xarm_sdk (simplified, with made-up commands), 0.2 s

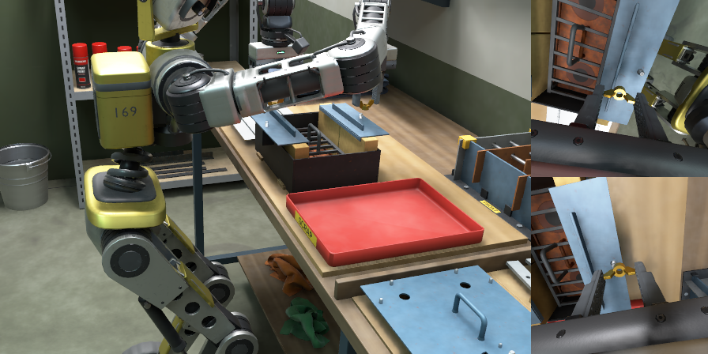R 473 -70 167, 0 1 -100, 100 8 0, 40. L 261 -45 179, 0 0 -100, -100 -9 0, 40. Base. Camera -150 -1295 601, 27 86 -43, 96 -29 2
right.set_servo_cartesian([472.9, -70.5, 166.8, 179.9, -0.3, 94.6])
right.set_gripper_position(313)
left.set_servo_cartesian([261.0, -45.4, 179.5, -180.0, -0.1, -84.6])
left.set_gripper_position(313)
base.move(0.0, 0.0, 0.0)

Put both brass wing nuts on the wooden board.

right.set_servo_cartesian([496.7, -70.1, 167.8, 180.0, 0.1, 93.1])
right.set_gripper_position(236)
left.set_servo_cartesian([299.8, -5.7, 180.5, -180.0, -0.1, -85.6])
left.set_gripper_position(8)
base.move(0.1, 0.0, 0.0)
